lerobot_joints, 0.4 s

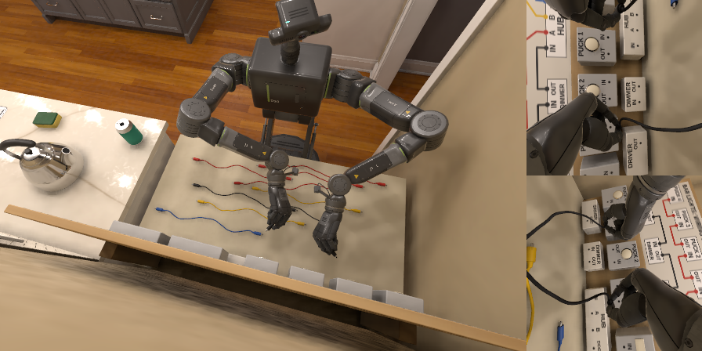R joints 114 8 -114 101 28 -68 62, 585 57 134, 67 -30 -68, 62 72 31, 2, tips 14 34 124, 16 59 125, 7 44 69, -10 41 60, -22 40 55. L joints 120 49 -123 109 28 -51 38, 626 264 135, 57 51 -65, -75 65 -15, 2, tips 14 -33 125, 16 -57 126, 6 -44 68, -10 -41 61, -22 -40 55. Torso joints 217. Base. Camera 786 109 1013, -39 -13 -91, -23 97 -4
{"right_j1.pos": 114.1, "right_j2.pos": 7.7, "right_j3.pos": -113.9, "right_j4.pos": 101.2, "right_j5.pos": 28.2, "right_j6.pos": -68.4, "right_j7.pos": 62.3, "right_grip.pos": 2, "right_thumb_x.pos": 13.7, "right_thumb_y.pos": 34.5, "right_thumb_z.pos": 124.0, "right_index_x.pos": 15.8, "right_index_y.pos": 58.9, "right_index_z.pos": 124.8, "right_middle_x.pos": 6.5, "right_middle_y.pos": 43.5, "right_middle_z.pos": 68.7, "right_ring_x.pos": -9.6, "right_ring_y.pos": 41.0, "right_ring_z.pos": 60.5, "right_little_x.pos": -21.7, "right_little_y.pos": 40.3, "right_little_z.pos": 55.1, "left_j1.pos": 120.4, "left_j2.pos": 49.5, "left_j3.pos": -123.1, "left_j4.pos": 109.2, "left_j5.pos": 28.3, "left_j6.pos": -50.8, "left_j7.pos": 38.1, "left_grip.pos": 2, "left_thumb_x.pos": 13.7, "left_thumb_y.pos": -33.3, "left_thumb_z.pos": 124.6, "left_index_x.pos": 16.0, "left_index_y.pos": -57.0, "left_index_z.pos": 126.0, "left_middle_x.pos": 6.4, "left_middle_y.pos": -43.7, "left_middle_z.pos": 68.3, "left_ring_x.pos": -9.8, "left_ring_y.pos": -41.0, "left_ring_z.pos": 61.1, "left_little_x.pos": -21.6, "left_little_y.pos": -40.5, "left_little_z.pos": 55.2, "t1.pos": 216.9, "forward.pos": 0.0, "left.pos": 0.0, "turn_left.pos": 0.0}

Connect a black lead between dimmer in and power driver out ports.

{"right_j1.pos": 106.9, "right_j2.pos": 1.5, "right_j3.pos": -113.8, "right_j4.pos": 87.9, "right_j5.pos": 16.4, "right_j6.pos": -51.0, "right_j7.pos": 63.6, "right_grip.pos": 0, "right_thumb_x.pos": 14.1, "right_thumb_y.pos": 37.4, "right_thumb_z.pos": 123.2, "right_index_x.pos": 15.7, "right_index_y.pos": 56.2, "right_index_z.pos": 123.9, "right_middle_x.pos": 6.3, "right_middle_y.pos": 43.4, "right_middle_z.pos": 69.2, "right_ring_x.pos": -9.6, "right_ring_y.pos": 41.1, "right_ring_z.pos": 60.2, "right_little_x.pos": -21.4, "right_little_y.pos": 40.3, "right_little_z.pos": 55.1, "left_j1.pos": 119.4, "left_j2.pos": 60.0, "left_j3.pos": -127.3, "left_j4.pos": 103.4, "left_j5.pos": 25.6, "left_j6.pos": -19.8, "left_j7.pos": 25.9, "left_grip.pos": 0, "left_thumb_x.pos": 14.4, "left_thumb_y.pos": -38.7, "left_thumb_z.pos": 123.4, "left_index_x.pos": 16.8, "left_index_y.pos": -52.0, "left_index_z.pos": 124.5, "left_middle_x.pos": 6.3, "left_middle_y.pos": -43.7, "left_middle_z.pos": 69.0, "left_ring_x.pos": -9.9, "left_ring_y.pos": -40.7, "left_ring_z.pos": 61.3, "left_little_x.pos": -21.3, "left_little_y.pos": -40.4, "left_little_z.pos": 55.1, "t1.pos": 217.3, "forward.pos": -0.1, "left.pos": -0.1, "turn_left.pos": 0.0}
